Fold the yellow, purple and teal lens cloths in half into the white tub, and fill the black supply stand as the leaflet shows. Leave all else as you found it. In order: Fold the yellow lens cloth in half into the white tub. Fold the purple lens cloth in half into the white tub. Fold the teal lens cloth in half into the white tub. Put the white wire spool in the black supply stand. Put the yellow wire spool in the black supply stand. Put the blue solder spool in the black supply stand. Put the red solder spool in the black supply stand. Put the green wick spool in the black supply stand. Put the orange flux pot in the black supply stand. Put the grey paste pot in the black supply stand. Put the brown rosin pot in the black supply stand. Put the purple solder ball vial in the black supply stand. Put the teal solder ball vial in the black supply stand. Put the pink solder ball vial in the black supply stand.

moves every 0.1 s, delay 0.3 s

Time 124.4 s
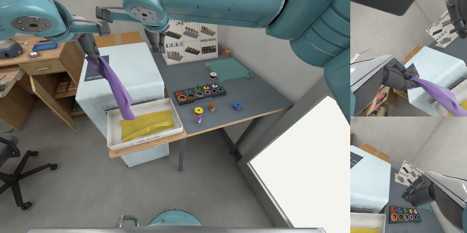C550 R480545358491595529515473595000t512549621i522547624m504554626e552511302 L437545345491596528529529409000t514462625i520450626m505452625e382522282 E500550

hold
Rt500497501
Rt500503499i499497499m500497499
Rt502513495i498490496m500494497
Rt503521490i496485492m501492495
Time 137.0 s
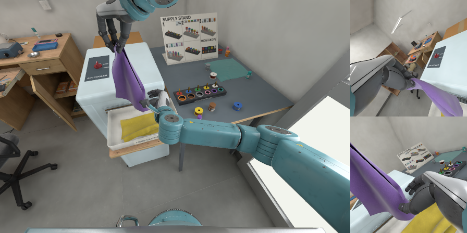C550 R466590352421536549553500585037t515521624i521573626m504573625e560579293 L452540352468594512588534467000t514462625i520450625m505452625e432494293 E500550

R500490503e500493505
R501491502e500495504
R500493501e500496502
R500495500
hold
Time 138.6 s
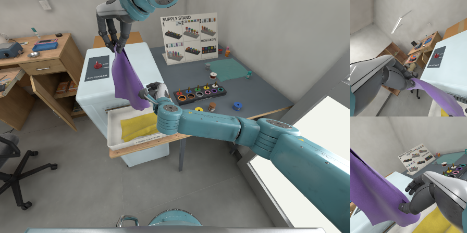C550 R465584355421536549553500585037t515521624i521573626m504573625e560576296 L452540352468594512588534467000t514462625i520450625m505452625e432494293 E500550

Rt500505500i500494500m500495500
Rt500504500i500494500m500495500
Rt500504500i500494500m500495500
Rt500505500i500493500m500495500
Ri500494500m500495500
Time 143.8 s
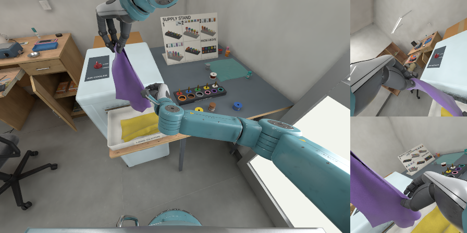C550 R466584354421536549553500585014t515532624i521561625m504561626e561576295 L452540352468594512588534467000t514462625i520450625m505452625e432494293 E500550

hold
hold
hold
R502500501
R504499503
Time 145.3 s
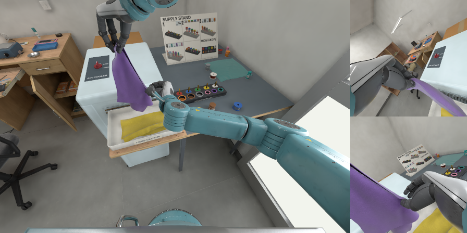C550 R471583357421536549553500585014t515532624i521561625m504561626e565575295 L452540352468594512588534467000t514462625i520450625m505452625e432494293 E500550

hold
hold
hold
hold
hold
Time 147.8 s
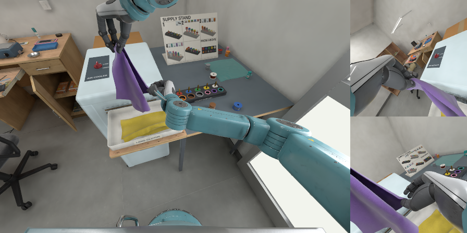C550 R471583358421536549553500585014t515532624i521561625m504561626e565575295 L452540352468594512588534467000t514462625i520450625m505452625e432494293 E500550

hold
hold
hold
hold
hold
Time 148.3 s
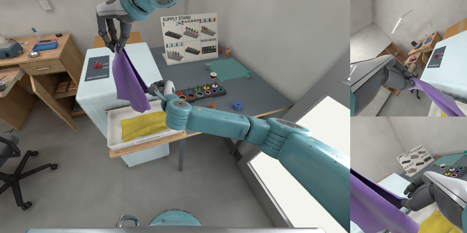C550 R471583358421536549553500585014t515532624i521561625m504561626e565575295 L452540352468594512588534467000t514462625i520450625m505452625e432494293 E500550

hold
R499500501
R491499503e491496504
R484498505
R487498504
R495499501 L500500500
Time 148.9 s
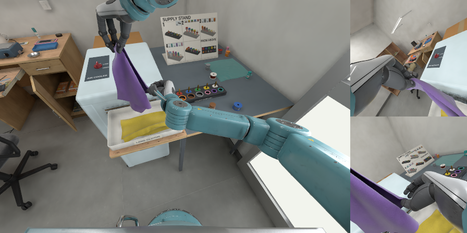C550 R470583358421536549553500585014t515532624i521561625m504561626e564574296 L452540352468594512588534467000t514462625i520450625m505452625e432494293 E500550

hold
hold
hold
hold
hold
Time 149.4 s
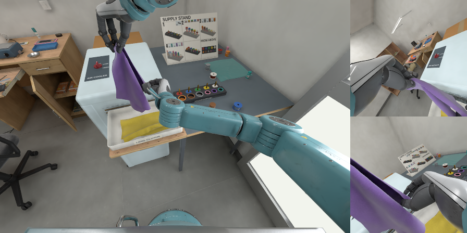C550 R467582359421536549553500585014t515532624i521561625m504561626e561574297 L452540352468594512588534467000t514462625i520450625m505452625e432494293 E500550

hold
hold
hold
hold
hold
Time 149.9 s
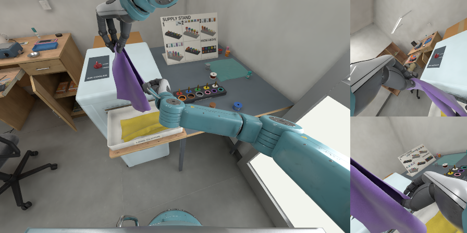C550 R467583359421536549553500585014t515532624i521561625m504561626e561574297 L452540352468594512588534467000t514462625i520450625m505452625e432494293 E500550

hold
hold
Rt500502500i500498500m500497500
Rt500504500i500495500m500494500
Rt500504500
Rt500504500i500495500m500494500
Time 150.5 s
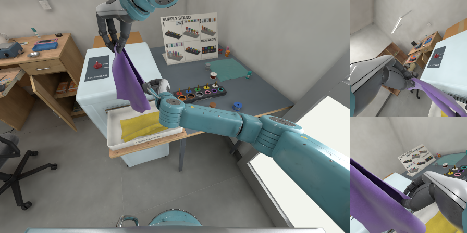C550 R467583359421536549553500585013t515532624i521561625m504561626e561574297 L452540352468594512588534467000t514462625i520450625m505452625e432494293 E500550

Rt500504500i500495500m500494500
Rt500504500i500495500m500494500
Rt500504500i500494499m500494499
Rt500504500i500494499m500495499
Rt500505500i500494499
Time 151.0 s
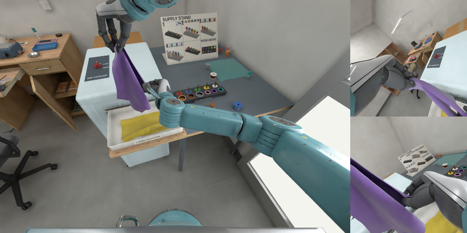C550 R467583359421536549553500585001t515538624i521554626m504552626e561574297 L452540352468594512588534467000t514462625i520450625m505452625e432494293 E500550

Rt500507500
Rt500507498
Rt501513495i498492497m501495498
Rt502519492i498488495m501493496
Rt502521492i498487495
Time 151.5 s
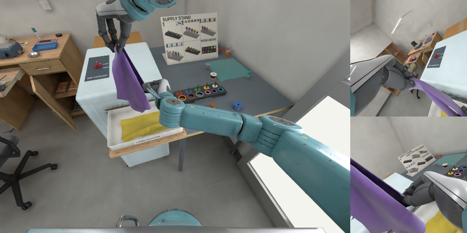C550 R467583359421536549553500585000t515539626i522551626m504549626e561574297 L452540352468594512588534467000t514462625i520450625m505452625e432494293 E500550

hold
hold
Rm501494497
hold
hold
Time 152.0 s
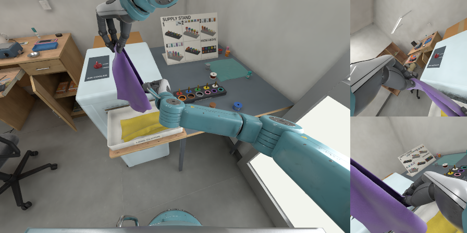C550 R467583359421536549553500585000t515539625i521549625m504547625e561574297 L452540352468594512588534467000t514462625i520450625m505452625e432494293 E500550

hold
hold
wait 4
R502498500500499498500 L499500499500501500500
R504495500501498495500 L498499498500503500500e497493495
R506492500501497493500 L497498497500506500500e494489492
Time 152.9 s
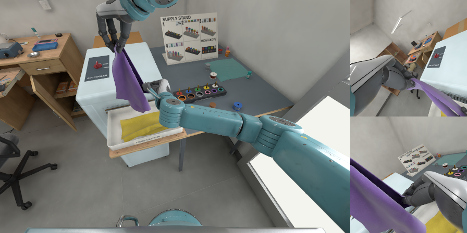C550 R467583359421536549553500585000t515539625i521549625m505547626e561574297 L452540352468594512588534467000t514462625i520450625m505452625e432494293 E500550

R508490500501496491500 L497498496499508500500
R508489500501495490500 L496499496499508499500
R508490500500495490500 L496499496500508499500
R508490500500495490500 L496499495500508500500e487493492
R508489500501496490500 L496499495499508500500
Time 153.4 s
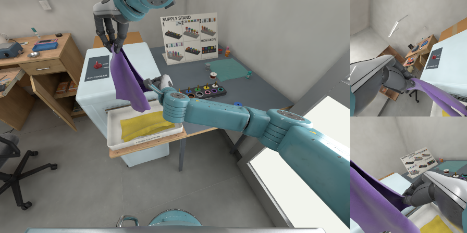C550 R471578359424547544546491588000t515539625i521549625m505547626e565568299 L450539350470594516583534456000t514462625i520450625m505452625e428491290 E500550

R507489499501496491500e508479506 L496499495499508499500
R506489499501495491500e508480505 L496499496500508499500
R506489499501495490500 L496500496500508500500
R506489499501495490500 L496501496499508500500
R506489499500495490500 L496500496499508499500
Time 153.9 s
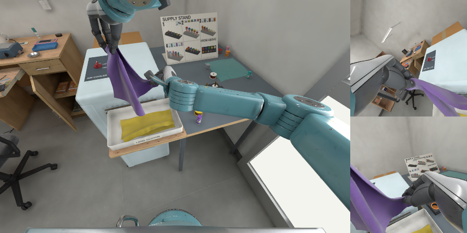C550 R475573358430560539536482592000t515539625i521549625m505547626e570559302 L448539347473594520576533444000t514462625i520450625m505452625e420488287 E500550

R506489499500495490500 L496500496500508499500
R506488499501496490500 L496500495500508500500
R505489498501496490500 L496501495499508500500
R504489498501495490500 L496501496499508500500
R504489499501495490500e503480502 L496501496500508499500
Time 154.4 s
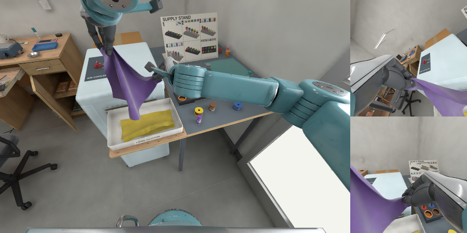C550 R478568358438570535525476594000t515539625i521549625m505547626e573550304 L447539345477595522568532434000t514462625i520450625m505452625e412487283 E500550

R503489498501495490500e503480501 L496501496500509499500
R503489498500496490500e500482501 L496501496500509499500
R502489498500496490500e499483501 L496502496499509500500e482506495
R502489497501495491500e499483501 L496503496499509500500
R502489497501495491500 L496504496499509499500
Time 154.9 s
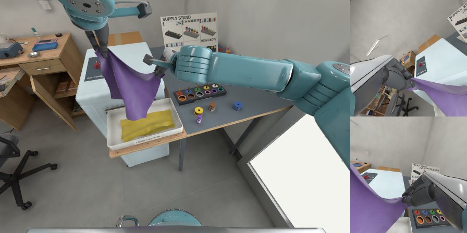C550 R481562356450581531511470595000t515539625i521549625m504548626e574540305 L445540343482595525555531423000t513462625i520450625m505452626e403488280 E500550

R502489497501495490500 L496503495500508499500
R501488497501495490500 L496503495500507500500
R500489497501496490500 L496503496500507500500
R500489497501496490500 L496504496500506500500
R500490497501495490500 L496504496500505500500
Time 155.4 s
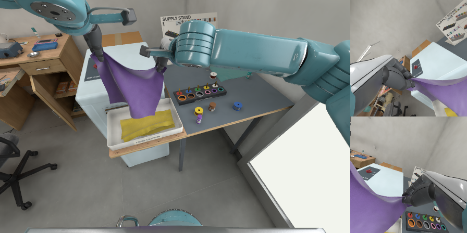C550 R482556354463588529497468595000t514539625i521549625m504548626e573531305 L443541341486595527543531415000t513462625i520450625m505452626e395492276 E500550

R499490496500495490500 L496504496499505500500
R499490496500496490500 L496504496499505499500
R498489496501496490500 L496504496500505499500
R498490496501495491500 L496504496500504500500
R498491496501496492500 L497504496500503500500
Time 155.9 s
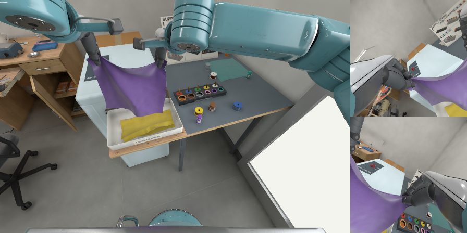C550 R482551353478593528483468593000t514540625i521549625m504548626e570524304 L441544339490595528534530411000t513462625i520450625m505452626e388495273 E500550

R499492497501497493500 L497504497500502500500
R499493498501497494500e495488498 L497504498500502500500
R498496498500497495500 L498503498
R499497498500498496500
R499498499 L499501499
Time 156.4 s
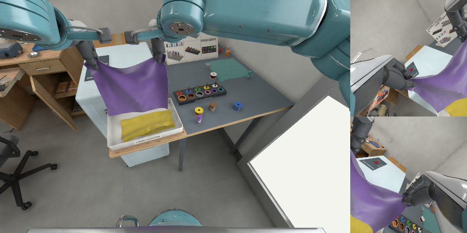C550 R482547351488595528473470591000t514540625i521549625m504548626e567518304 L439546337491595529530530409000t513462625i520450625m505452626e384498271 E500550

R500498500
hold
hold
R500500500
hold
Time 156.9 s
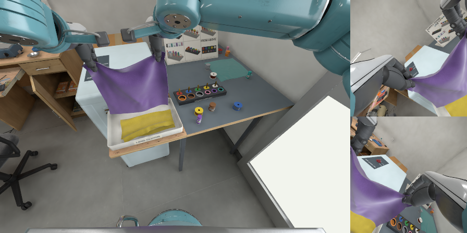C550 R481546350491596528471471591000t514540625i521549625m504548626e566516303 L439546337491595528530530409000t513462625i520450625m505452626e384498270 E500550

hold
hold
hold
hold
hold
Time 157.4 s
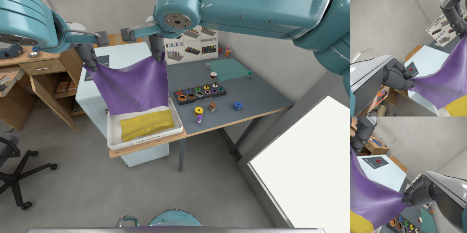C550 R481546350490596528471470591000t514540625i521549625m504548626e566516303 L439546337491595528530530409000t513462625i520450625m505452626e384498270 E500550

hold
hold
hold
hold
hold
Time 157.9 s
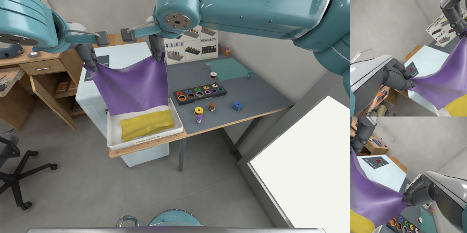C550 R481546350490596528471470591000t514540625i521549625m504548626e566516303 L439546337491595528530530409000t513462625i520450625m505452626e384498270 E500550

hold
hold
hold
hold
hold
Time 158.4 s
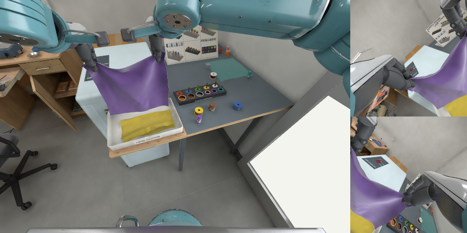C550 R481546350490596528471470591000t514540625i521549625m504548626e566516303 L439546337491595528530530409000t513462625i520450625m505452626e384498270 E500550

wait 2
R502503497500500499500 L501503497
R505506494 L503506494499501500500
R507509492499500500500 L504510491e501498500
R508512490 L505512489499500500500
R508515489498500499500 L505514488498500499500
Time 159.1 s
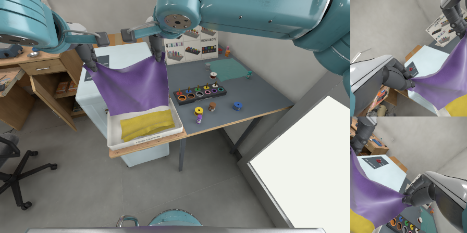C550 R482547349491596528471471591000t514540625i521549625m504548626e567516303 L439547335491596528529529409000t513462625i520450625m505452626e384498270 E500550

R507516490498500499500 L505515489
R506515490498500499500 L505515490498500499500
R506516490497500499500 L505516490497500500500
R506517491497500499500 L505517490497500499500
R504517493497500499500 L504517492497500499500
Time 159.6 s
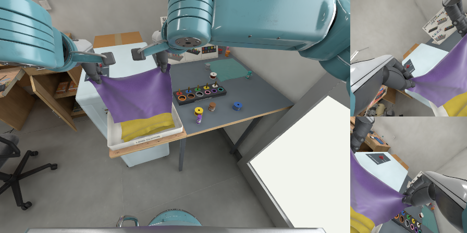C550 R486555344492596525470473592000t514540625i521549625m504548626e571520303 L442555330492596526529527408000t513462625i520450625m505452626e385499272 E500550

R501517496497500499500 L502517496497500499500
R500518501497500499500e499506501 L500518501497500499500e502505506
R498518506497500499500e497506502 L498518507497500499500e501506506
R497516510e495506502 L497516511
R496515513499500499500e493509503 L495514513499500500500
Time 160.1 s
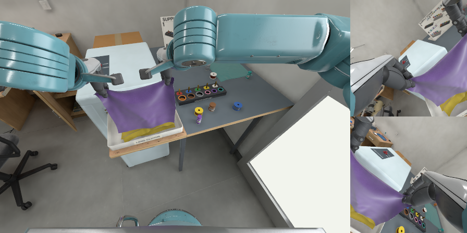C550 R488563341493598521470478593000t514540625i521549625m504548626e572524304 L444563326494598521530522407000t513462625i520450625m505451626e386501276 E500550

R495513515499500499500e493509503 L495513514499500500500
R495513515499500500500e494508502 L495513514499500499500
R495513514499500500500 L496513514499500499500
R496513513499500500500 L495513514499500500500
R496514514499500500500 L495514514499500500500
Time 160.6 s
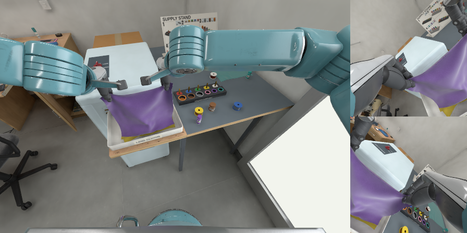C550 R486571347495598517470482594000t514540625i521549625m504548626e569528305 L442571332494598517530518406000t513461625i520450625m505451626e386506278 E500550

R496514514499500500500 L496513514499500499500
R496513514 L496513514499500499500
R495513514499500500500 L496513514e498517506
R495513514 L496514514
R496514514 L495514514500500500500
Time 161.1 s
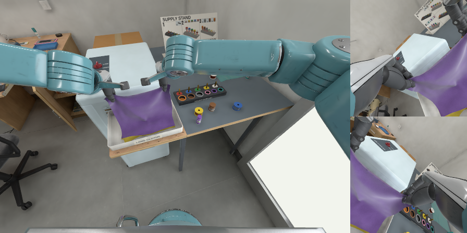C550 R484579354495599515470484594000t514540625i521549625m504548626e565533306 L439579340495599515531516406000t513461625i520450625m505451626e386511281 E500550

R496513513 L495513513
R496513513 L496513513
R496514514 L495514514
R496514514 L495514514
R496513514e489505500 L496513513500500500500
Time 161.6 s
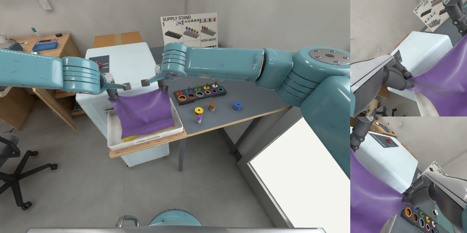C550 R481586362495599514470485594000t514540625i521549625m504548626e560537307 L437587348495599514530515406000t513461625i520450625m505451626e386517284 E500550

R495514513500499500500 L496514513
R496513513 L496513513
R496512511 L496512511
R497509509 L497509509
R498507506 L498507507e500508502
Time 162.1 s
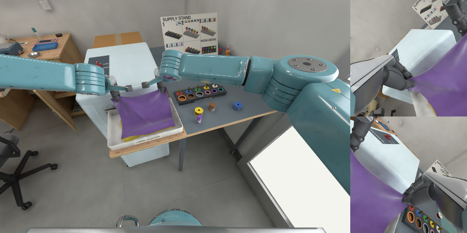C550 R479594370495599514469485594000t514540625i521549625m504548626e554542307 L434594355495599514531515406000t513461625i520450625m505451626e388521287 E500550

R499505505 L499504505e499509501
R499503503 L499503503e498508500
Le499504500
hold
hold
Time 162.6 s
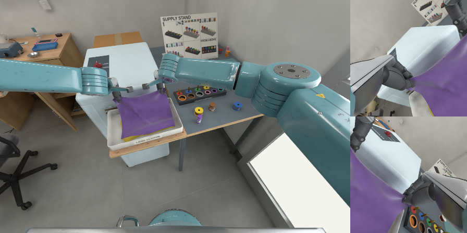C550 R478597373495599514469485594000t514540625i521549625m504548626e551544306 L433597359495599514530515406000t513461625i520450625m505451626e388525288 E500550

hold
hold
R501500496501500500500 L501500496
R503500492 L502500492501500500500
R505501488502500501500 L504501487502500500500
R506502486502501501500 L505502484503500501500
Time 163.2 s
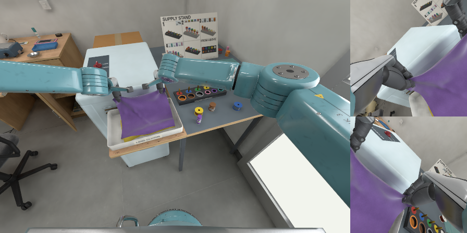C550 R478597372495599515469485594000t514540625i521549625m504548626e551544306 L433597358495599514530515406000t513461625i520450625m505451626e388525288 E500550

R506504484502500501500e514499500 L505503484503500501500
R505504483502500500500 L504504484502500501500
R505504484503500500500 L504505484502500501500
R504506484 L505506485502500501500e501503501
R505508485502500501500 L505508486502500501500e501502502
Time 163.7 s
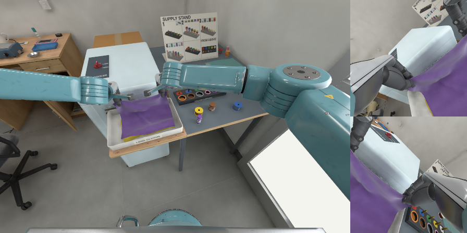C550 R480598366494598518470481593000t514540625i521549625m504548626e559544306 L435598351494598519530519407000t513461625i520450625m505451626e386527287 E500550

R505509486502501501500 L504509486
R505510486 L504509486501501500500
R503509486502500500500 L504509487502501501500
R504511486502500500500 L504511487502501501500
R504511487502501501500 L504511488502501501500
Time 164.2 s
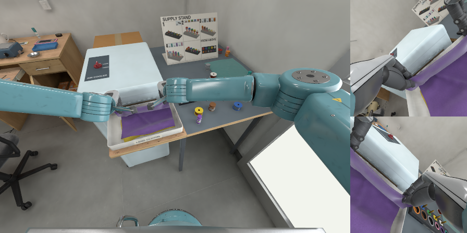C550 R483602358493597522471476593000t514540625i521549625m504548626e564547305 L438602343493597522530523407000t513462625i520450625m505451626e386529287 E500550

R504511488502501501500 L504511489503501501500e499517500
R504512488503501501500 L503512489503501501500e500518500
R503513488 L503513489e502515501
R503513489501500500500 L503513490501500500500e503512502
R503513490 L503513491501501500500e503510502
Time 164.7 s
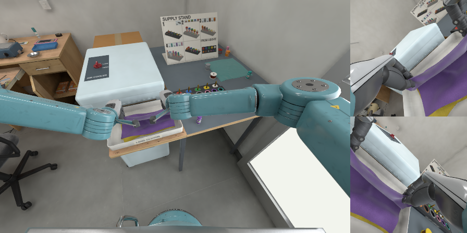C550 R485608350492596527472472592000t514539625i521549625m504548626e567553304 L440608337492596527527528408000t513462625i520450625m505451626e386536288 E500550

R503513490500501500500 L503513490
R503511491 L502511492
R503510492 L502510493e500512499
R502507495 L502508496e498513497
R501505497 L501505497e498510497
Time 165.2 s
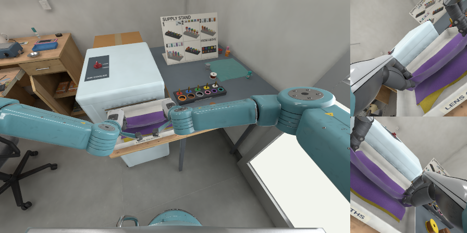C550 R487615345492596528473471592000t514539625i521549625m504548626e569557303 L441615332492596528526530408000t513462625i520450625m505451626e388542289 E500550

R500503498 L500502499
L500501499
R500500500
hold
Rt502519493i499489496m500494497
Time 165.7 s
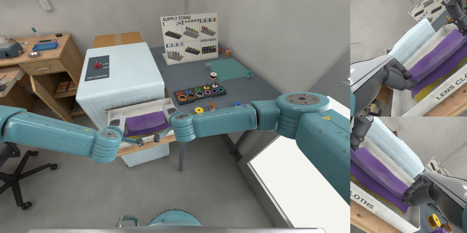C550 R487617343492596528473471592000t514539625i521549625m504548626e569559302 L442617330492596528526530408000t513462625i520450625m505451626e387546288 E500550

R500499500t502510496i499497499m500501499 Lt503490496i500504498m500498499
Rt501494499i500513502m500514501 L500499500t502506499i501486502m499486500
R500499500t500482499i501523500m500524500 L500498500t502517499i501478500m500481500
R500499500t501480500i500523501 Lt502520500i500477500m500478500
R500498500t500484500i499518499m500515499 L500499500t500515500i500485499
Rt500493500i499508499 L500499500
R500499500t500499500 L500498500i500499500m500498500
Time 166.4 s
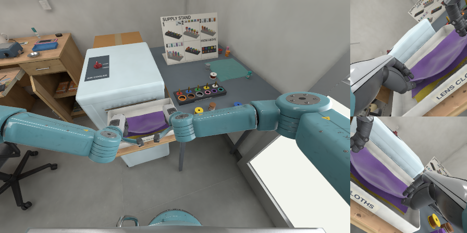C550 R487617343492596528473471592031t515523625i522569627m504570626e569559302 L442617330492596528526530408032t515477625i521430626m504431625e387546288 E500550

R500499500
R500498499 L500499500
L500499500
R500499500 L500498499
R500499500
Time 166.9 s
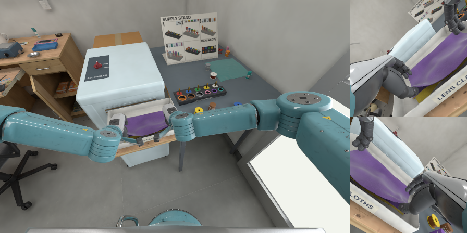C550 R487616343492596528473471592039t515520625i521573626m504574625e569558302 L442616330492596528526529408039t515481624i521427626m504426625e387545288 E500550

R500499500 L500499500
hold
hold
hold
R501493499e500493502 L501493498
R501485497e502489503 L501486497
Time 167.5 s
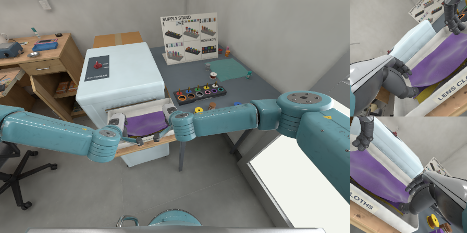C550 R487616343492596528473471592038t515520625i521573626m504574625e569558302 L442616330492596528526529408039t515481624i521427626m504426625e387545288 E500550

R501479497e503487503 L501480497
R501477498e502488502 L501477498
R500476501499500499500e501484503 L500476501498500500500
R499477504497500499500 L499476503496499499500
R498476507494499498500 L498476505495499498500
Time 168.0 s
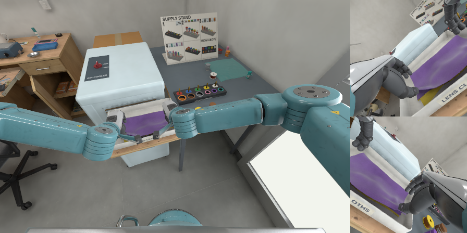C550 R488607342492596528473471592038t515520625i521574626m504574625e571553303 L442607329492596528526529408039t515481624i521427626m504426625e385541287 E500550

R498477510493499498500 L498477507494499498500
R498479511493498498500 L497479508493499498500
R497481511493498498500 L497482509492499498500e498483496
R497485509494499498500 L497486508493498498500
R498490507495499499500 L498490506495499499500
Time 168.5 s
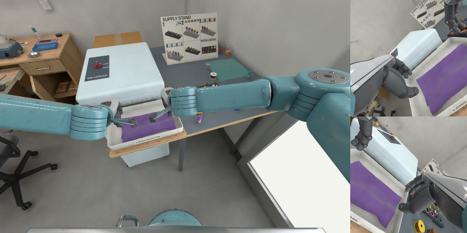C550 R487595346495598517471482594038t515520625i521574626m504574625e570544305 L441595332495598517529518406039t515481624i521427626m504426625e382533284 E500550

R500495504 L499495503
R500498502 L500498501
hold
hold
hold
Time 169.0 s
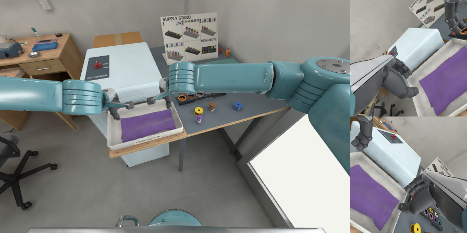C550 R486591348496599511469488594038t515520625i521574626m504574625e568540306 L441591333496599511530512405039t515481624i521427626m504426625e382529283 E500550

R500499500
R498496500500499500500
R495493500501498501500e499504500
R493489500502497502500e500511499
R493485501502496502500e499515499
R495482503502495502500e501519498
R498480505503496503500e501523497
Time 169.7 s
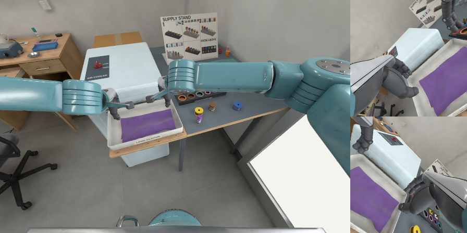C550 R484588348494599513467486593038t515520625i521574626m504574625e568542306 L441591333496599511530512405039t515481624i521427626m504426625e382529283 E500550

R503477508504497504500e502525495
R510476511504498503500e502527494
R518478515503499503500e502529492
R527482518503501502500e503530490
R536486520503503501500e504530489
